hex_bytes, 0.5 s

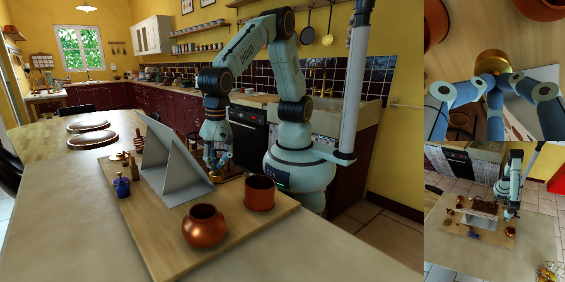R 1 305 626, -3 100 3, -99 -3 15, 3, tips 0 -8 146, 8 6 147, -8 6 147. Base. Camera 477, -1 34 94, 100 4 0

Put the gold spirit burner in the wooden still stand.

42565779B7DA7EA87BEE8800800800800800800800800800800800800
